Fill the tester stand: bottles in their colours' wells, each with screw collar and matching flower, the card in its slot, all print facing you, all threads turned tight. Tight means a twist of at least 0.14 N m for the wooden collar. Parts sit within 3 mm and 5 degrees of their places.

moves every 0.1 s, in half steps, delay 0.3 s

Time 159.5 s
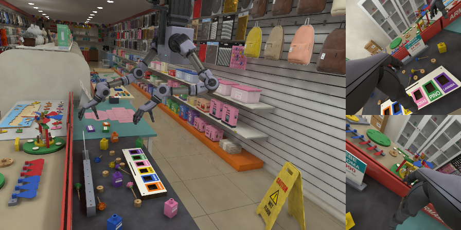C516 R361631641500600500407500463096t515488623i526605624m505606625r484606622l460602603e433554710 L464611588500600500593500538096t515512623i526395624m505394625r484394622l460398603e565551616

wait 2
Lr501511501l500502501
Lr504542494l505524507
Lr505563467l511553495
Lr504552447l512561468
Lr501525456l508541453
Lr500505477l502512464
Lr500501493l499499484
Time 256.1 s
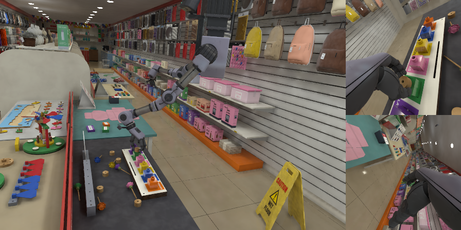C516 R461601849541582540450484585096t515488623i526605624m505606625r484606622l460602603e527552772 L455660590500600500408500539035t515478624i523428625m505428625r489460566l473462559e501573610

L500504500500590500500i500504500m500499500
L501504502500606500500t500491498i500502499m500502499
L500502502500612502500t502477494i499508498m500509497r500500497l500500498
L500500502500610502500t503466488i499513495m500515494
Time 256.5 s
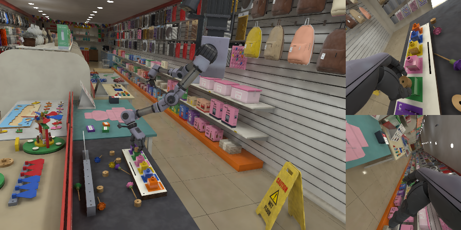C516 R460601849541582540450484585096t515488623i526605624m505606625r484606622l460602603e527552772 L455660590501600500423500564032t515479624i522432625m505432625r489460566l473462559e506576612

L500502500500612502500t503468488i499515495m500516494r500500497l500500497
L500502500500612502500i499516495m500517494r500500497
L502500500500610502500l500500498
L502500500500608502500t502470489r500500497l500500498
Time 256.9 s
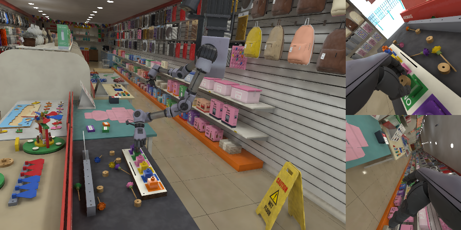C516 R461601849541582540450484585096t515488623i526605624m505606625r484606622l460602603e527552772 L454660591501600501494499600025t516473623i522434624m505432624r489460563l473462557e527586614

L502502499500610502500t502471490i499514496m500515494r500500497l500500498
L502502499501608502500t502474491i499512496m500514494l500499498
L502502499501606502500t501479494i499509498m500510496r500499497l500499498
L500500498500600502500t501482495i499508498m500509497l500499498
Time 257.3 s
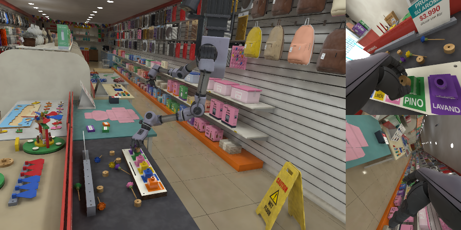C516 R461601849541582540450484585096t515488623i526605624m505606625r484606622l460602603e527552772 L454660591501600500569499573025t516473624i522435624m505433625r489460560l473462555e548590609

L500502498500596500500t501484496i500506498m500508497l500499498
L501502496502598500500t501484496r500499499
L501502496502604499500t501483495r500498499l500499499
L501502496502606499500t501478494i499509498m500510497
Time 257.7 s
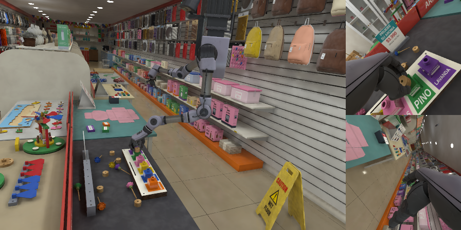C516 R461601849541582540450484585096t515488623i526605624m505606625r484606622l460602603e527552772 L455661591501600499600500505026t515474624i522435625m505433625r488459557l473461552e556590597

L500502498502612499500t501475492i499511497m500512496
L501502496502610499500t501472491i499513497m500513495
L501502496502608499500t501473491i499513496m500514494
L501502496502610499500t501474491
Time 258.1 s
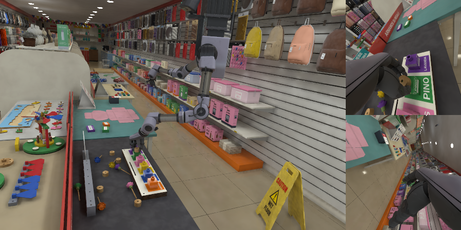C516 R461601849541582540450484585096t515488623i526605624m505606625r484606622l460602603e527552772 L455661591500600499575499434025t516474624i522434624m505433625r488457556l472460551e550587581

L499502498502612499500t501476492i499511497m500513495
L499502498500610498500t501477493i499510497m500512496
L499502498500612498500t501478493i499509497m500511496
L498502500500610498500t501479493
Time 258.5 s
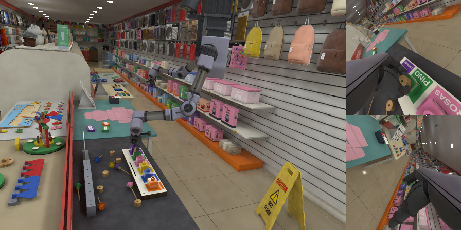C516 R461601849541582540450484585096t515488623i526605624m505606625r484606622l460602603e527552772 L455661591500600499504499400025t515474624i522435624m505433624r488457556l472460551e529583577

L498500501499610498500t501481494m500510496
L498500501499582498500
L499498504499540498500t501480494m500512496
Lt501478493i499511497
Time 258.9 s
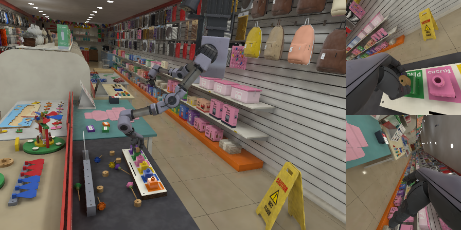C516 R461601849541582540450484585096t515488623i526605624m505606625r484606622l460602603e527552772 L455661590500600500430500429025t515473624i522434624m505432624r488457556l472460551e505575590

L502500500t501477493m500513496
hold
Lt501478493
Lt501479493i499510497m500512495
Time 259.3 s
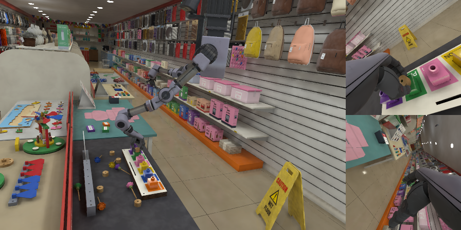C516 R461601849541582540450484585096t515488623i526605624m505606625r484606622l460602603e527552772 L455661590501600500413500451025t515474624i522435624m505432625r488457556l472460551e495569598

L500500500500498500500t501490498i500505499m500506498
L500500500500492500500t501500500i500499500m500500501
L500500500500462502500t500501500m500499500
L500500500500420502500i500499500
L502500499500392500500t500501500i500499500m500499499
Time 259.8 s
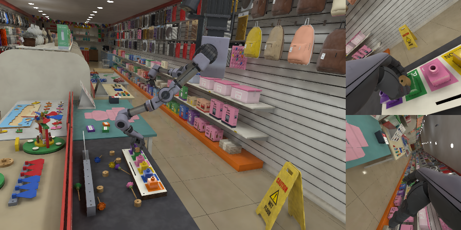C516 R461601849541582540450484585096t515488623i526605624m505606625r484606622l460602603e527552772 L455661590501600500413500450026t515474624i522435625m505432625r488457556l472460551e495569597

L500498500502384500500i500498500m500499500
L500498502501382502500t500504500i500496500m500496500
L501500502501382502500i500496500m500496500
L502500500501382502500m500498500
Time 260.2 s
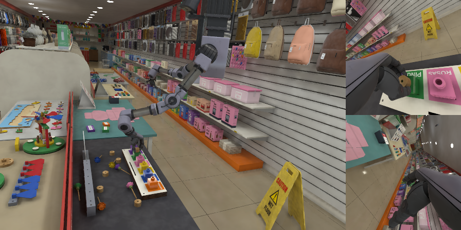C516 R461601849541582540450484585096t515488623i526605624m505606625r484606622l460602603e527552772 L455661590501600499449499414030t515476624i522433625m505430625r488457556l472460551e509577588

L500500500501380502500t500501500
L498500501501382502500r500501503l500501502
L498500501501386502500r500501505l501502505
L498498501499392504500i500499500m500499500r500501505l501502506
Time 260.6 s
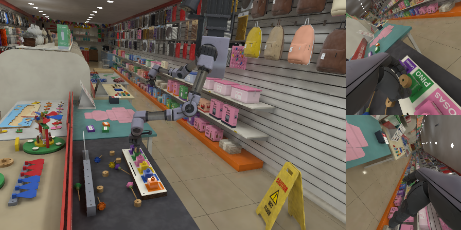C516 R461601849541582540450484585096t515488623i526605624m505606625r484606622l460602603e527552772 L455661591501600498533498405038t515480624i523428625m505426625r488457556l472460551e534584576

L500498502499396504500r500501506l500501505
L500500502499402504500r500501505l500500503
L498500500498402501500r500501504l500500502
L498500501498400501500
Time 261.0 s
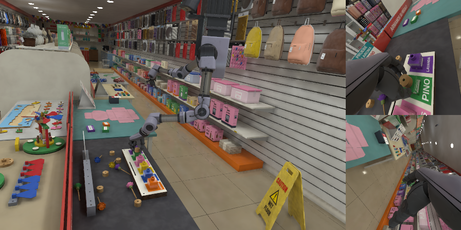C516 R461601849541582540450484585096t515488623i526605624m505606625r484606622l460602603e527552772 L455661591502600500593498462038t514480624i523428625m505427625r488458560l473462556e553588584

L498500501498396501500r500501501
L498502500498388500500
L496500499496382499500
L496498499496382499500
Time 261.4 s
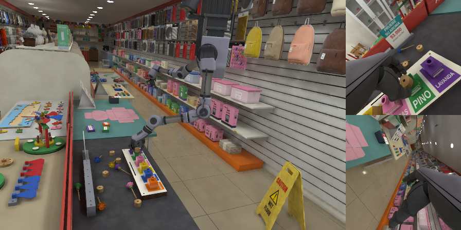C516 R461601849541582540450484585096t515488623i526605624m505606625r484606622l460602603e527552772 L455661591501600501594499533039t515480624i523427625m505426625r489459565l473462559e556590600

L498498500498382501500
L500500498498380500500
L500498498499380498500
L499496498499380498500
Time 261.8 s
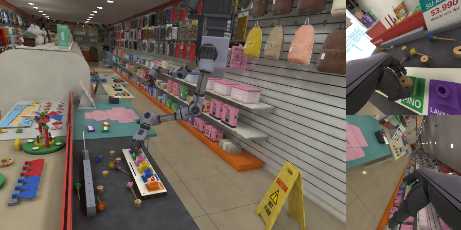C516 R461601849541582540450484585096t515488623i526605624m505606625r484606622l460602603e527552772 L454661591500600501537499593039t515480624i523427625m505426625r489460566l473462559e542589612

L500498498499382498500
L500498498499384496500
L500496498499416496500
L502496499500464498500
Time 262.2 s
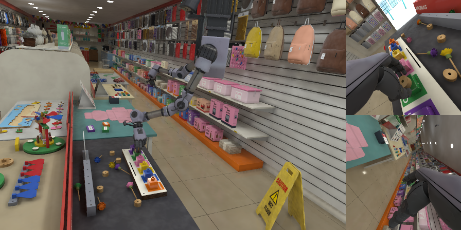C516 R461601849541582540450484585096t515488623i526605624m505606625r484606622l460602603e527552772 L454661591499600501452499588039t514480624i523427625m505426625r489460566l473462559e519583614

hold
hold
L496498499
hold
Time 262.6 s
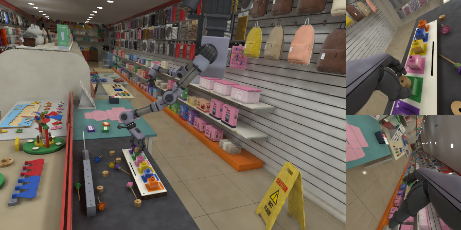C516 R460601849541582540450484585096t515488623i526605624m505606625r484606622l460602603e527552772 L455660590500600500411500546039t515480624i523427625m505426625r489460566l473462559e503574611

Lt500498500i500501500m500502500
L500500500500506500500t501495500i500505500m500506500
L500500500500510500500t500491500i499508500m500509500
L502502500500510500500t500490500i499510500m500510500
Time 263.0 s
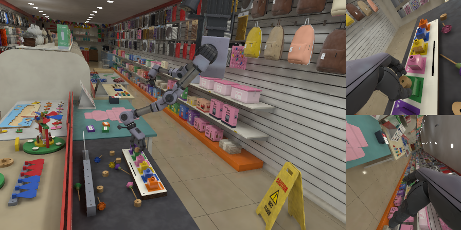C516 R461601849541582540450484585096t515488623i526605624m505606625r484606622l460602603e527552772 L455660590500600500411500546039t514480624i523427625m505426625r489460566l473462559e502574611

L500500500500522500500t500495499i500500499m500501499
L500502500500560500500t502482494i500504498m500506496r500499498l500500498
L500504502500596500500t503470488i499509496m500512493r500500497
L501504502500610500500t503470488i499512496m500516493l500500497
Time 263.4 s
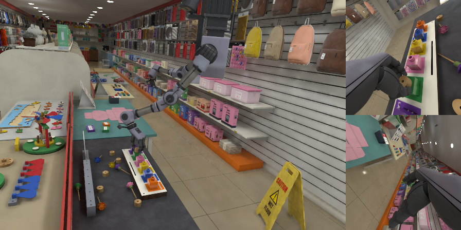C516 R461601849541582540450484585096t515488623i526605624m505606625r484606622l460602603e527552772 L455660590500600500414500551028t515476625i522433625m505432626r489460566l473462559e504575611

L502504500498614500500t502471489i499515496m500519493r500500497
L504504501498612501500t501472489r500500497l500500498
L504504501500614502500l500500498
L504504499500614500500i499513496r500500497l500500498
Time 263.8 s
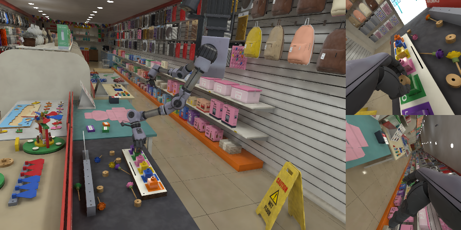C516 R461601849541582540450484585096t515488623i526605624m505606625r484606622l460602603e527552772 L454661591500600501459499591024t516470623i522434624m505431625r489460563l473462557e519583614

L504504499500612500500
L504504499500612502500t501470488r500499497l500499498
L505504497500614502500
L503504497500606500500
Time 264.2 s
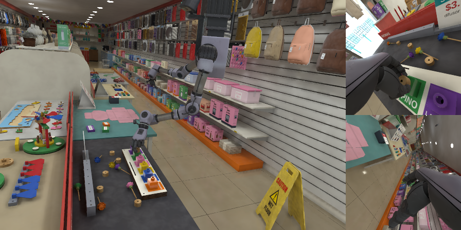C516 R461601849541582540450484585096t515488623i526605624m505606625r484606622l460602603e527552772 L454661591501600500540499592023t516472623i522435624m505432625r489460560l473462554e542589612

L501504496502602500500m500517493r500499499l500499498
L503504497502598500500
L503504497502600500500
L501504496502602500500r500499499l500499499
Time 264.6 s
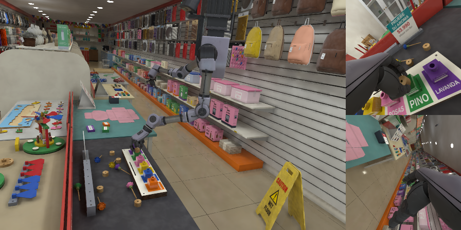C516 R461601849541582540450484585096t515488623i526605624m505606625r484606622l460602603e527552772 L454661591501600499594499534023t516472624i522435624m505432625r488459557l473461553e555590601

L501504496500606500500
L501504496502592500500
L499502496502562500500
L499502498502542499500
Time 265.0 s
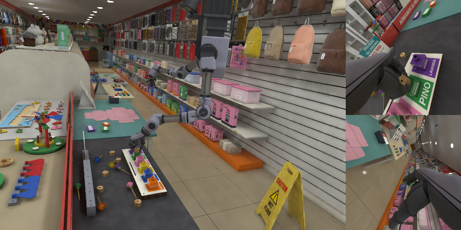C516 R461601849541582540450484585096t515488623i526605624m505606625r484606622l460602603e527552772 L455661592501600499593499462023t516472624i522435624m505432625r488458556l472460551e553588585

L499504498502538499500
L499502498502536500500
L498504500500536500500
L498504500500534498500t500470488
